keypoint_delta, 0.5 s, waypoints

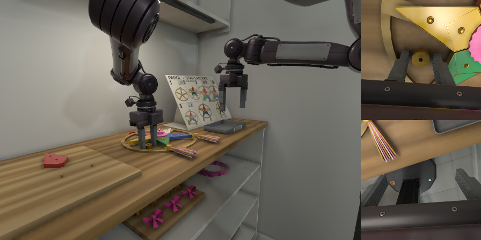R 201 91 714, 0 100 0, 80 0 60, 110. L -116 211 631, 0 100 0, 66 0 75, 38. Base. Camera 1085, 0 19 98, 100 1 0

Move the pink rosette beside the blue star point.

R500500500500500499500500499 L501466504502501499500501500
